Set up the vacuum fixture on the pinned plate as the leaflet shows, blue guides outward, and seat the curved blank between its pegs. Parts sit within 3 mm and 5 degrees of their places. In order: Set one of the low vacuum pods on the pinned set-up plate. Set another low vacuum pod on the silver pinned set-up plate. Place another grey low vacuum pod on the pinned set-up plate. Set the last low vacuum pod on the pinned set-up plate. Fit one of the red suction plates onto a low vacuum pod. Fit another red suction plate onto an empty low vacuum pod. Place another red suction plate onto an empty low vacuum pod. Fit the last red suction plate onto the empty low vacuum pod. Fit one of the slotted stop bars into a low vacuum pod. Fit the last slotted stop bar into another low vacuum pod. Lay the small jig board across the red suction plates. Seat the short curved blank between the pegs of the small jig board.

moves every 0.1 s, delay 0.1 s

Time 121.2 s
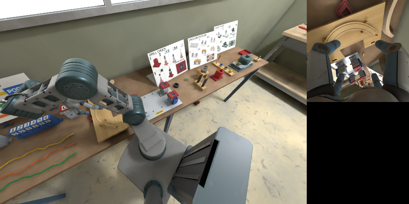C556 R399631336530583547544444570134t500424658i576500657m500577658r424500658e432556299 E445555

R459530493514487494500e451522462
R463535504513488495500e457526472
R468537512511489496500
R481532517508492497500
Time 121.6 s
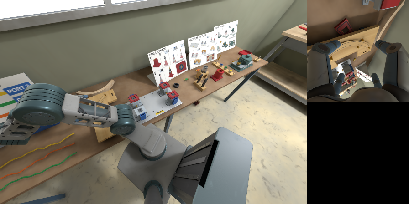C556 R382644336528568567526427563134t500424658i576500657m500577658r424500657e413567287 E445555

R492523517504495499500
R499512512
R500505506
R500501502
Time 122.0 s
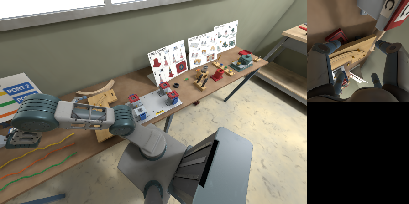C556 R379652341526564572521423561134t500424658i576500657m500577658r424500657e410571287 E445555

R500500500
hold
R504505505
R507512511
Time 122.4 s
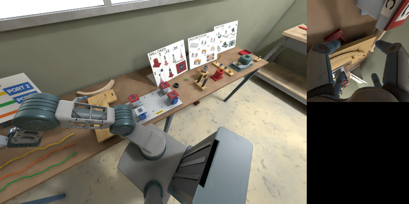C556 R379652341525564572521423561134t500424658i576500657m500577658r424500657e410571288 E445555

R509515514
R509515513
R508512510
R506510508
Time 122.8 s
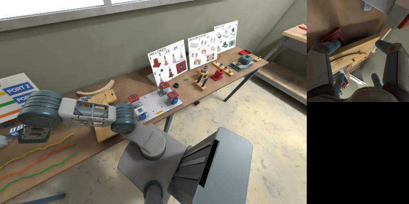C556 R383658347525564573521423561134t500424658i576500657m500577658r424500657e411572292 E445555

R506508507
R505507505
R502505499
R497502492
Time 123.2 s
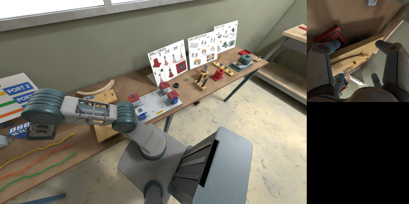C556 R385662349525564572521423561134t500424658i576500657m500577658r424500657e411572293 E445555

R493500483
R491500477
R490500474
R490500474
